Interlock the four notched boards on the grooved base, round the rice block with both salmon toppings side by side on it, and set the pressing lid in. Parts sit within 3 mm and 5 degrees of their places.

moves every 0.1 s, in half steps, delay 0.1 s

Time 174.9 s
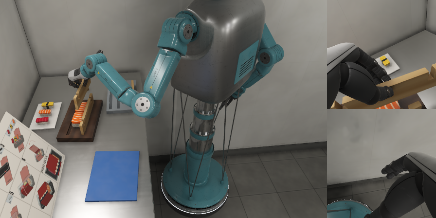C539 R597764582450586487546538580096t515488623i521606624m504606625e629650539 L404677511497591542600501504008t514465624i521444626m504442625e485655448

L448524442493504504500
L472550467
L489570488
L500572498
L500558500
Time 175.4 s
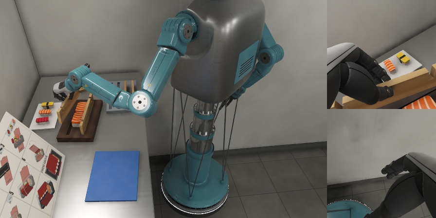C539 R597764582451586487546538580096t515488623i521606624m504606625e629650539 L393686497496592538600504501008t514465624i521444626m504442625e483653446

L500534500
hold
hold
hold
L502498502500492502500
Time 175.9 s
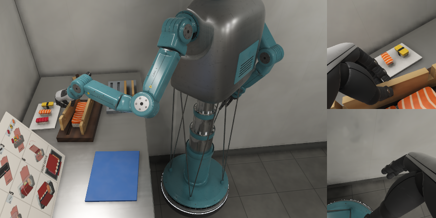C539 R597764582451586487546538580096t515488623i521606624m504606625e629650539 L393694497496592538600504501008t514465624i521444626m504442625e485655448

L502498502500486502500
L502506502t502489497i499510496
L504514501500496500500
L506516499
L506512499500500502500
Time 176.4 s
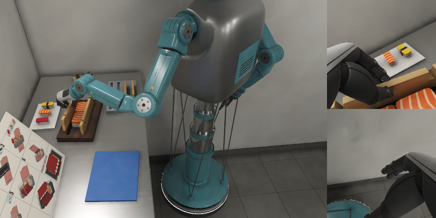C539 R597764582450586487546538580096t515488623i521606624m504606625e629650539 L393695498493592538600505507008t514466625i521444626m504442625e487658449

L504506499500502502500
L504504499500504502500
L502502500500504500500
L502502500500504500500
L502502502500504498500
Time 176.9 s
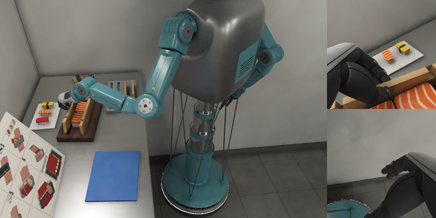C539 R597764582450586487546538580096t515488623i521606624m504606625e629650539 L394697497493592538600506506008t514466625i521444626m504442625e488658449

L500502502501502496500
L499504504501500494500
L497504505501496496500
L497504505503494495500
L499506504505496495500
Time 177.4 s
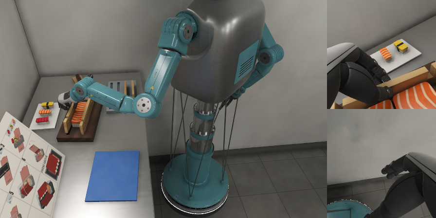C539 R597764582451586487546538580096t515488623i521606624m504606625e629650539 L394698498496592539600503505008t514466625i521444626m504442625e487658449

L498508500507496496500
L499510494508498500500
L500510492508498500500
L500510492508498500500
hold
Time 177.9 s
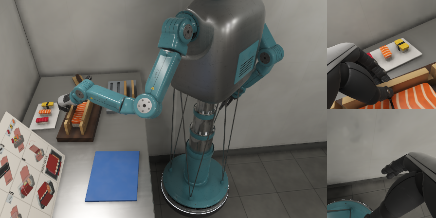C539 R597764582450586487546538580096t515488623i521606624m504606625e629650539 L394700498496590544600500508008t514466625i521444626m504442625e487659450

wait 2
L500500500t502494499i500505499m500501500
Lt500501500i500501500m500501500
Li500499500m500499500
Lt500501500i500498500m500498500
Lt500501500i500498500m500497500
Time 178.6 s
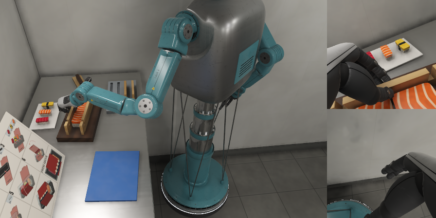C539 R597764582450586487546538580096t515488623i521606624m504606625e629650539 L394701497496589546600500509010t514468625i521444626m504442625e488659450

Lt500503500i500497500m500497500
Lt501504500i500494500m500496500
Lt501502500
Li500496499
hold
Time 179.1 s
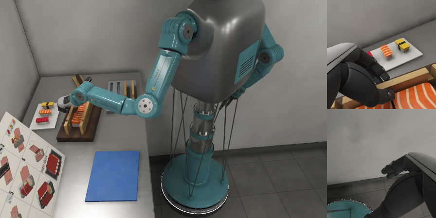C539 R597764582450586487546538580096t515488623i521606624m504606625e629650539 L394701497496589546600500509019t514471625i521437626m504437625e488659450

hold
hold
L500488500
L500466500
L502450502498504500500
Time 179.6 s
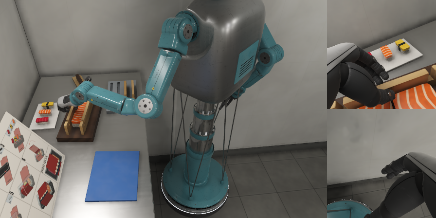C539 R597764582451586487546538580096t515488623i521606624m504606625e629650539 L394699497496589546600500509020t515471625i521436625m504436625e488659450

L505444505498510498500
L513452511496520499500
L523468521492534500500
L533484528488546501500
L538490532486554503500
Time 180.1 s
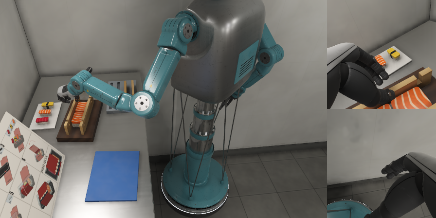C539 R597764582450586487546538580096t515488623i521606624m504606625e629650539 L398688500504591542600500491020t515471625i521436625m504436625e485653445

L543494536487558505500
L543496537487560505500
L543498537485560507500
L543498536488558509500
L545498535488558509500
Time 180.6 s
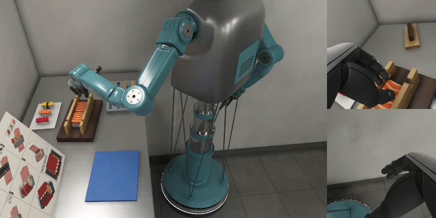C539 R597764582450586487546538580096t515488623i521606624m504606625e629650539 L409687509516596523582500442020t515471625i521436625m504436625e479645441

L545498535490558510500
L545498535490560512500
L547500537492560512500
L547500537495560513500
L547500535495558513500
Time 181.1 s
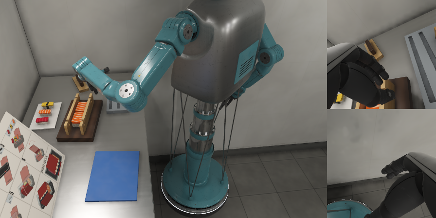C539 R597764582451586487546538580096t515488623i521606624m504606625e629650539 L421687518514599506541500409020t515471625i521436625m504436625e473641442

L546500533497558515500
L546498533499558515500
L548500532499558515500
L549500534502560516500
L547500535503560516500
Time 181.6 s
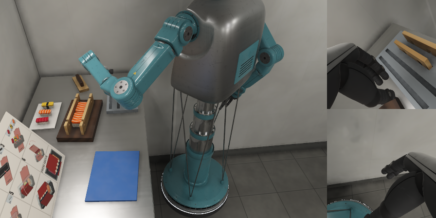C539 R597764582451586487546538580096t515488623i521606624m504606625e629650539 L432687526501600499490499401020t515471625i521436625m504436625e469640446

L546500533505558513500
L546500531507558513500
L548500530509558512500
L548500530509558512500
L546500531511558512500
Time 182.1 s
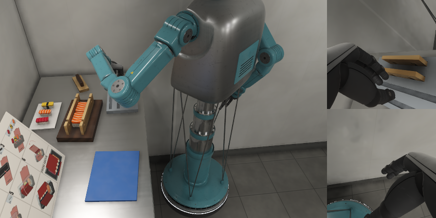C539 R597764582451586487546538580096t515488623i521606624m504606625e629650539 L444687535490599507441500419020t515471625i521436625m504436625e466643452

L544500531512560510500
L544502531512560508500
L543504529514558507500
L543504529513558505500
L541504528513552503500
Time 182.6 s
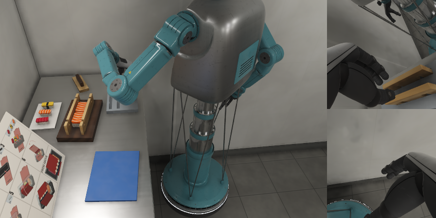C539 R597764582451586487546538580096t515488623i521606624m504606625e629650539 L455687544490596524408500461020t515471625i521436625m504436625e463648461

L532506524513544503500
L522518516509532502500
L512532508
L505532503500504500500
L500518500
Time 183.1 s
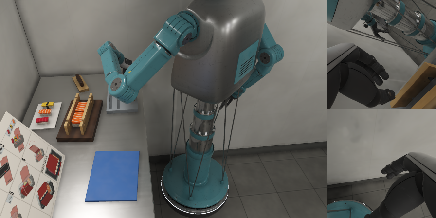C539 R597764582451586487546538580096t515488623i521606624m504606625e629650539 L462692549496594534401500489020t515471625i521436625m504436625e462652468

L498506498500500500500
hold
L500500500
L500502500
L500512502
L498524502502500500500
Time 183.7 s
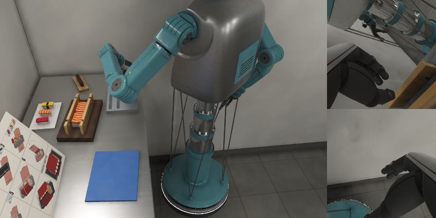C539 R597764582450586487546538580096t515488623i521606624m504606625e629650539 L462693549496594534401500489020t515471625i521436625m504436625e463652468

L498534502
L500540502
L502540502
L500534500
L500522500
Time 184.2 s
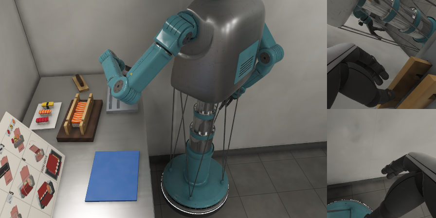C539 R597764582451586487546538580096t515488623i521606624m504606625e629650539 L462702550496594534401500489020t515471625i521436625m504436625e465655469

L500514500t500495499i500502500m500503500
Lt500492499i500504500m500505500
Lm500505500
Li500504500m500505500
Lt500501500i500504500m500501500
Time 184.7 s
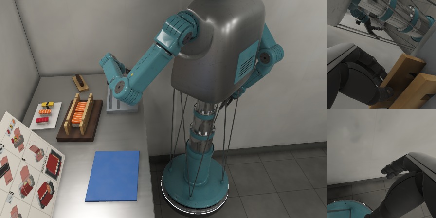C539 R597764582450586487546538580096t515488623i521606624m504606625e629650539 L462705549496594534401500489011t515465624i521439625m504440626e466656470

Li500504500
Lt501499500i501500500m500502499
Lt501491498i500503499m500504499
Lt502484495i500507497m500506498
Lt502481493i499510496m500507497
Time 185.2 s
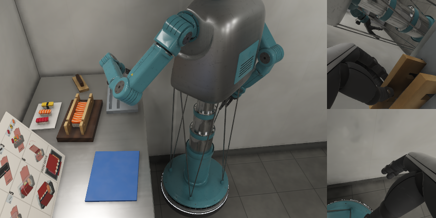C539 R597764582450586487546538580096t515488623i521606624m504606625e629650539 L462705549496594534401500489009t515466625i521441625m504442626e466656470

L500496500i499510496
L500476500i499510496m500508496
L500450500
L500420500
L500404498500498500500
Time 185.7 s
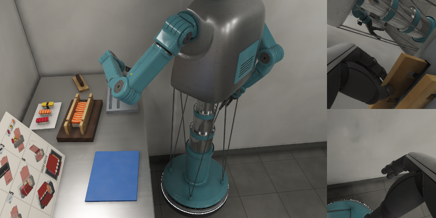C539 R597764582450586487546538580096t515488623i521606624m504606625e629650539 L462700549496594534401500489007t515464624i521442625m503442625e465654469

L494412493500496500500
L486432483500490500500
L467456460500476498500
L448474434500462498500
L431488411500448500500e528448397
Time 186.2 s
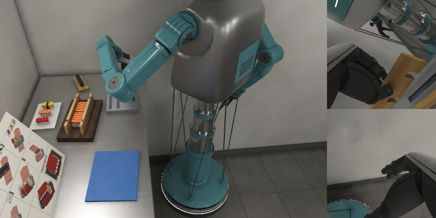C539 R597764582450586487546538580096t515488623i521606624m504606625e629650539 L458681545493594534402500480006t515464624i521442625m503442625e461647463

L420496401500442500500
L416500398500438500500
L413500396500438500500e555464424
L413500396500436500500t500483494m501507497
L413502396498436500500
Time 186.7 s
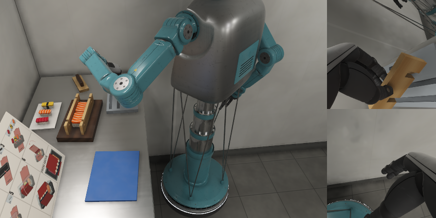C539 R597764582450586487546538580096t515488623i521606624m504606625e629650539 L438679520478594527424501435006t515464624i521442625m503442625e471634439

L413502396498436500500
L413502396498436500500
L413502396498436500500
L417504402498440500500
L430506415500448500500e509502496
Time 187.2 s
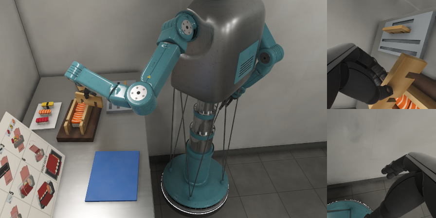C539 R597764582450586487546538580096t515488623i521606624m504606625e629650539 L416679492468594510471501404007t515464624i521442625m504442625e483637433

L444512435500458500500e505500497
L467526460498474500500
L486534483498488500500
L497526495
hold
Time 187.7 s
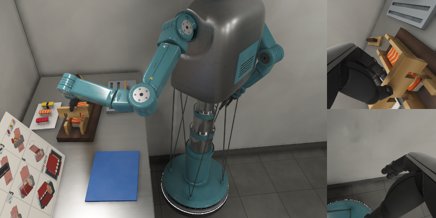C539 R597764582450586487546538580096t515488623i521606624m504606625e629650539 L404684477466594500502500400007t515464624i521442625m504442625e484638433

hold
hold
L498504500500504500500
L496510499500508502500
L496514499500508502500
L498520500
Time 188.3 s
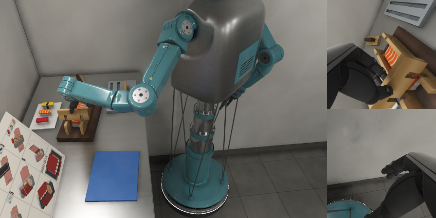C539 R597764582450586487546538580096t515488623i521606624m504606625e629650539 L403686477466594501499500400007t515464624i521442625m504442625e484639434

L500526500
L500530500
L500528500
L500526500
L500526500
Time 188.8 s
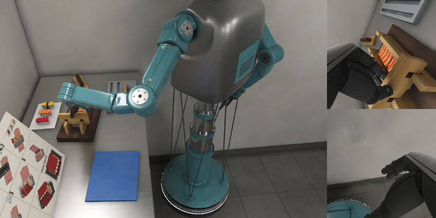C539 R597764582450586487546538580096t515488623i521606624m504606625e629650539 L403692477465594501498500400007t515464624i521442625m504442625e484641435

L500526500
L500524500
L500524500
L500522500
L500518500
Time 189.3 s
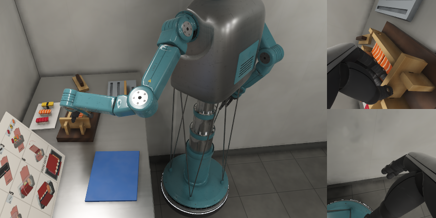C539 R597764582451586487546538580096t515488623i521606624m504606625e629650539 L403699477465594501498500400007t515464624i521442625m504442625e484643437

hold
L500504502
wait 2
L500502500t500491497i500505498m500504498
Lt500499500i500500501m500500501
Lt500501500i500499500m500499500
Lt500501500i500498500m500498500
L500500500t500502499i500498499m500498499
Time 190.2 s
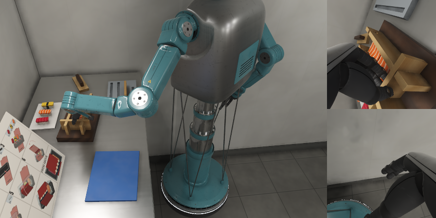C539 R597764582450586487546538580096t515488623i521606624m504606625e629650539 L403701477465594501498500400009t514466625i521441625m504441626e484644438

Lt500502500i500497500m500497500
Lt500504500i500497500m500496500
Li500498500
Lt501502500i500499500
Lt501501500
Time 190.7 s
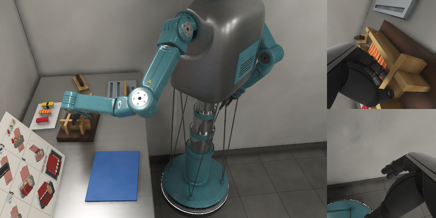C539 R597764582450586487546538580096t515488623i521606624m504606625e629650539 L403701477465594501498500400017t514470624i521437625m504437625e484644438

L500488500i500499501
L500466500
L503446503500502500500
L506440509500504500500
L518450527500516500500e497476486
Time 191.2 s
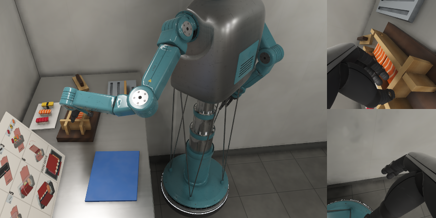C539 R597764582450586487546538580096t515488623i521606624m504606625e629650539 L403695477465594501497500400019t515470624i521436626m504436625e484642436

L538468549500530502500
L555484574501544504500
L568494591501556506500
L572496601504562507500
L574498602506564507500
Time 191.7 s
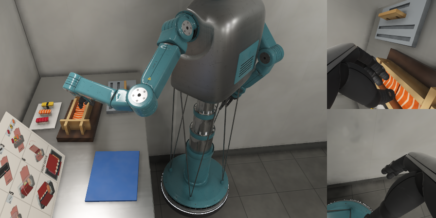C539 R597764582450586487546538580096t515488623i521606624m504606625e629650539 L413687492464593512468500405019t515470624i521436626m504436625e483640435

L576500602505562505500
L574500602505562505500
L574500602507564503500
L573500605507564503500
L570500603507562503500
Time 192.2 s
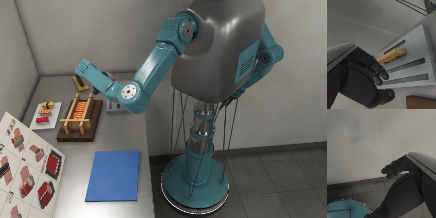C539 R597764582451586487546538580096t515488623i521606624m504606625e629650539 L433687520473590534422500437019t515470624i521436626m504436625e474641442

L570502601509560502500
L561504591508554500500
L549508573506544501500
L533520548504528501500
L517536523502514500500
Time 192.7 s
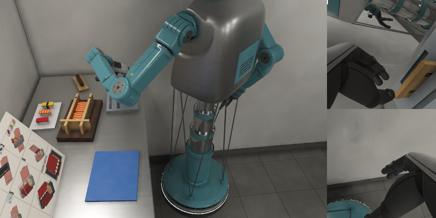C539 R597764582451586487546538580096t515488623i521606624m504606625e629650539 L449688545492587548402500482019t515470624i521436626m504436625e465650461

L505536505
hold
hold
hold
L498514500
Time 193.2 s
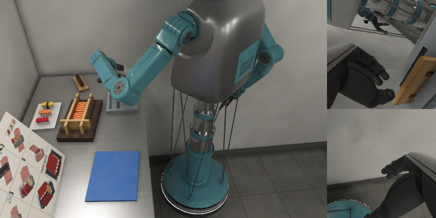C539 R597764582450586487546538580096t515488623i521606624m504606625e629650539 L452694548495587550401501489019t515470624i521436626m504436625e465653465

L498528500500498502500
L500540500
L502542500
L500540500
L500532500
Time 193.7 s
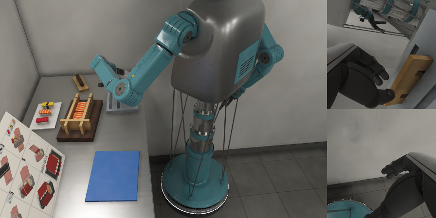C539 R597764582450586487546538580096t515488623i521606624m504606625e629650539 L452701548494587550401500488019t515470624i521436626m504436625e467655466

L500522500
L500514500t500498500i500504500m500503500
Lt500495500i500506500m500505500
Li500507500m500505500
Lt500496500i500507499m500505500
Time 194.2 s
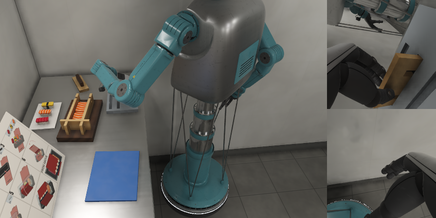C539 R597764582450586487546538580096t515488623i521606624m504606625e629650539 L451706548494587550401500488014t515468624i521439626m504439625e468656467

Lt500501500i500504499m500505500
Li500501500m500506500
Lt500494499i500504499m501501499
Lt501486496i500508497m501501498
Lt502480493i499512495m501503497
